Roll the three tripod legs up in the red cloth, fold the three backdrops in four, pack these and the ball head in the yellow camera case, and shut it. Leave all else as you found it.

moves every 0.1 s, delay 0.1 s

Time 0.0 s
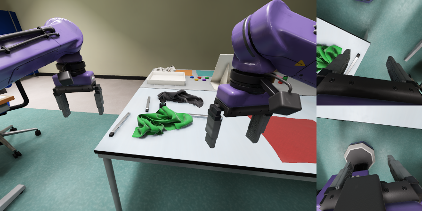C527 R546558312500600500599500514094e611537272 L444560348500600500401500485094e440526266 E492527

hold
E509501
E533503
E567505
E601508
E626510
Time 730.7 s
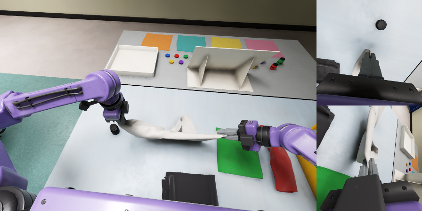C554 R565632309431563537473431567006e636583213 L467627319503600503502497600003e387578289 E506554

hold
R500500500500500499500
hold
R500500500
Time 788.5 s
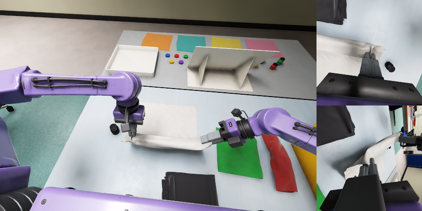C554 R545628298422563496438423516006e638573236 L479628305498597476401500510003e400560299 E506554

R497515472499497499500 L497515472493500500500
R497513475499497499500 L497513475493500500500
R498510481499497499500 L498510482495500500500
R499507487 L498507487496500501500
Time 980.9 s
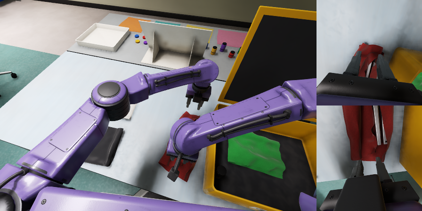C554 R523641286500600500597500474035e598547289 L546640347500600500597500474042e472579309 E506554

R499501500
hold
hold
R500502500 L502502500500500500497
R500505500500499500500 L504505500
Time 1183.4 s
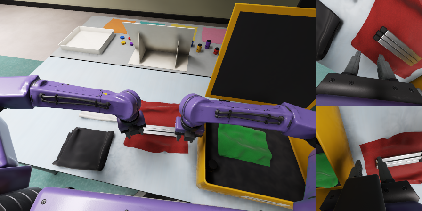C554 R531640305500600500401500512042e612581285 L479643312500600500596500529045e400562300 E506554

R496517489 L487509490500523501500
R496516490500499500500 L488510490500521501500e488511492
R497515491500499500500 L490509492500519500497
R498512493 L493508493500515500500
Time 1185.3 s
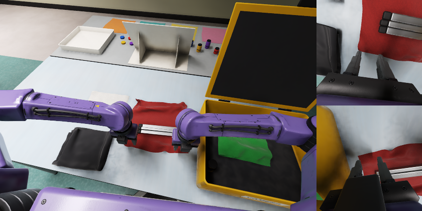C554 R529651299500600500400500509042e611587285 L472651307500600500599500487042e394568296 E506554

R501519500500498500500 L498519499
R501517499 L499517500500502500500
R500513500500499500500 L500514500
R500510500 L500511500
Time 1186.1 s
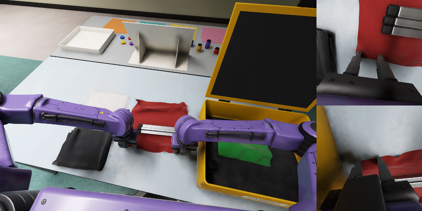C554 R529660299500600499400500506042e611592284 L472660306500600500599500483042e395572297 E506554

hold
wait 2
R500500500
R500501500 L500502499
R500503500 L500503500
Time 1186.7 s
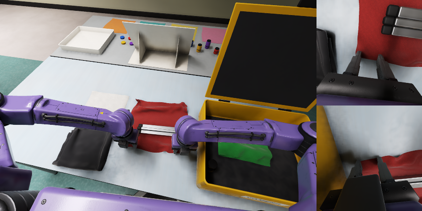C554 R529660299500600500400500506042e611592284 L472660307500600500599500483042e395573297 E506554

L500503500
R500504500 L500503500
R500503500 L500503500
R499504500500500500495 L501503500500500500495
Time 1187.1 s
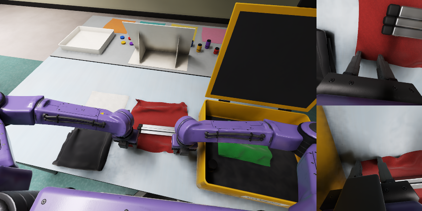C554 R529661299500600500400500506042e610593284 L472661307500600500599500483042e395573297 E506554

R498503500 L502503500
R497503500500500500494 L503503500500500500495
R497503500 L503503499
R497503500500500500495 L503503499500500500495
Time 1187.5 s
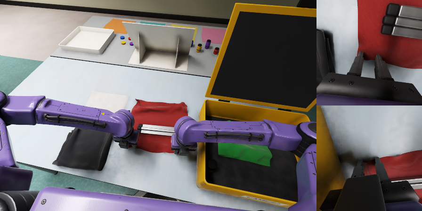C554 R529662300500600500400500506032e610593285 L472662307500600500599500483031e396573298 E506554

R496503500 L503502499
R496503500500500500494 L503502500500500500495
R496503500 L504502500
R497502500500500500495 L504502500500500500495
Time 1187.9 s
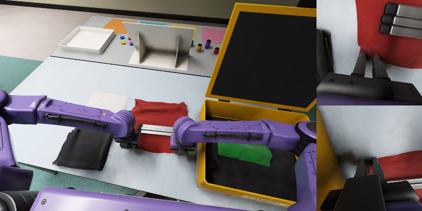C554 R528662300500600500400500506021e609593285 L473662306500600500599500483022e397573299 E506554

R496502500 L504502500
R496502501500500500495 L503502499499500500494
R496503501 L503502499
R496503501500500500497 L503502499500500500497
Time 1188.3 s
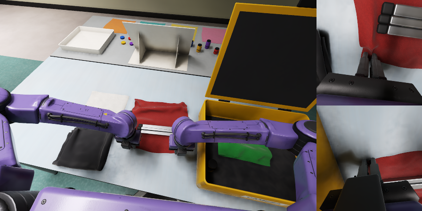C554 R526661300500600500400500506011e608593286 L474661306500600500599500483011e398573299 E506554

R496502500 L504502500
R496502500499500500495 L504503500
R496503500 L504503500
L503502500
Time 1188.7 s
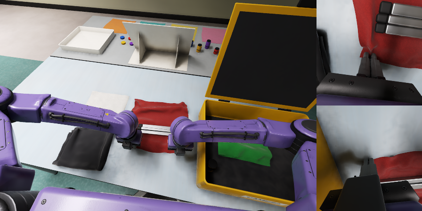C554 R525661300500600500400500506002e607593287 L475661306500600501599500484007e399573300 E506554

R498503500500500500500
hold
hold
hold
L500503500
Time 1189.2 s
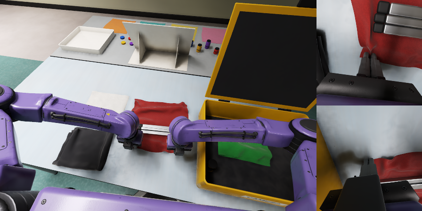C554 R525661300500600500400500506002e606593287 L476661306500600501599500484007e400573301 E506554

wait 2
R500501500 L500501500
R500499500 L500499500499501500500
R500495500 L500496501
R500491501499501500500 L500492501498501499495
R500487502496501500500 L500488503496500500500
R500486504494501500500 L500486504494499500500
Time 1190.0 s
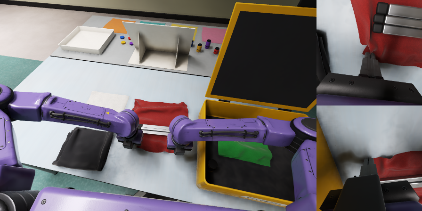C554 R525660300500600500400500506002e606592287 L476660306500600500598500483002e399572300 E506554

R500485506492501501500 L501485506492499501500
R501486509491501501500 L502486508491499501500
R501487510491501501500 L502487509491499501500
R501488511491501501500 L501489510491499501500
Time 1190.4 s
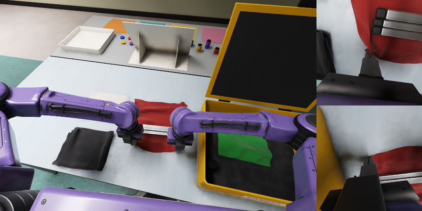C554 R525655302499600491400500508002e606589288 L476655308499600491599499484002e400569300 E506554

R501489511491501501500 L501490511491499501500
R501490512490501501500e496499503 L501491512490499502500
R502492513490501501500 L502492513490499502500
R502493514490501501500 L502492514490499502500
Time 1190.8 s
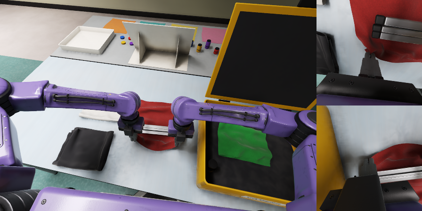C554 R525651306498598480400500509002e605587289 L477652311498598480599499485002e402568302 E506554

R502493515490501501500 L502493514490499501500
R501494515490501501500 L502494514490499501500
R501496514490501501500 L501496514490499501500
R502498514490501501500 L502498514490499502500
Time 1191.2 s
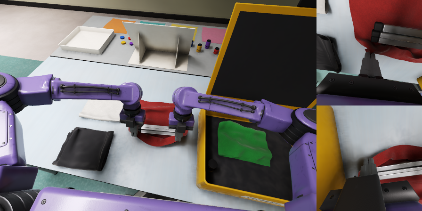C554 R526649310496595469401499510002e603586291 L477650316497595469599499486002e406567304 E506554

R502500514489501501500 L502500515489499502500
R502502515489501501500 L502502514489499502500
R502504515489501501500 L501504514489499502500
R502505514489501501500 L501505513489499502500
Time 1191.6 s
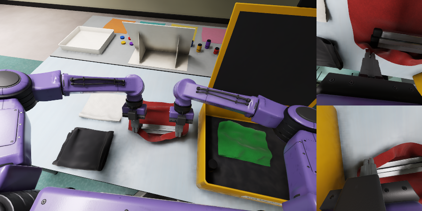C554 R526649314495591459401499511002e599586293 L478650320495591459599500487002e411568307 E506554

R501506512488501501500 L502506512488500501500
R501506511488500501500 L502507511488500501500
R501508509489500501500 L502508510489500501500e518514507
R501508508491500501500 L501508507491499502500
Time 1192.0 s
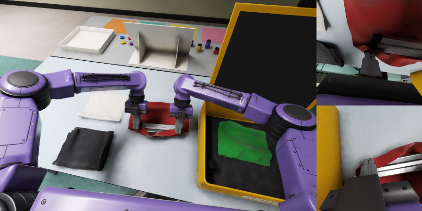C554 R527651319493584446401500512002e594588296 L478652325494584446599499487002e418571310 E506554

R501508505493500501500 L501507505493500501500
R500505504495500500500 L500505503495500501500
R500503501497500500500
R500502501
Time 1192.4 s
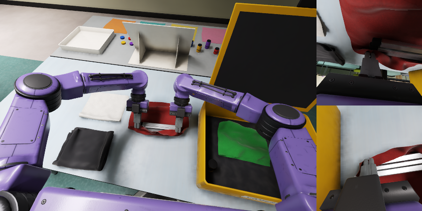C554 R527653321493579439401500512002e589589297 L479653327493579439599500488002e423575312 E506554

hold
hold
R501501501499500500500 L499502501
R501500501 L499501501499500500500
R501498502497500500500 L498500502497499501500
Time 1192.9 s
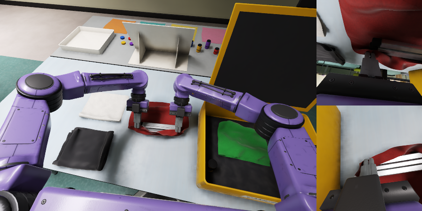C554 R527653321493579439401500512002e588590298 L479653327493578438599500488002e424575313 E506554

R502497503495500500500 L498498503495499501500
R502496504493500501500 L497498504493499501500
R502497505492500501500 L498498505492500501500
R502498505491500501500 L498498506492500501500
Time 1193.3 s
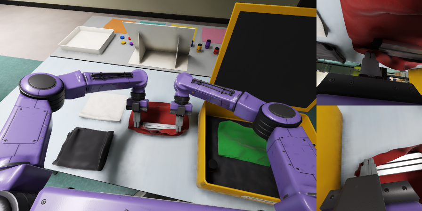C554 R527653322492575435401500512002e586589298 L478653327493575435599500489002e425575313 E506554

R501499505491500501500 L499499506492500502500
R502500505492500501500 L500500506492500501500
R501500505493500501500 L500501506492500501500
R501501504495500500500 L500501505494500501500
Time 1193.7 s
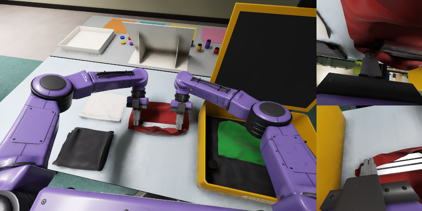C554 R528652323491568428401500512002e581590299 L478652329491569428599500488002e431577314 E506554

R501501503496500500500 L500501503496500501500
hold
hold
hold
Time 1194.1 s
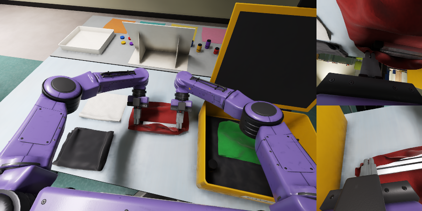C554 R528652325491565424401500512002e577590300 L478653330491565424599500488002e435580314 E506554

hold
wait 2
R501500500500500500510 L499500501500500500510
R503500501500500500515 L498500502500500500515
R505501501 L496500502
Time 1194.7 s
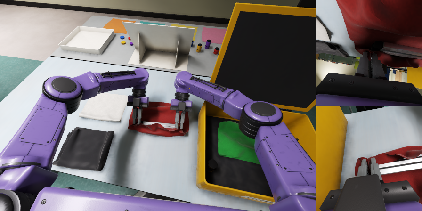C554 R528652325491564424401500512017e577590300 L478653331491564424599500488017e435580314 E506554

R506501501500500500510 L495500502500500500510
R506501501 L494500502
R506500501500500500507 L494500503500500500507
R505500502 L495500503
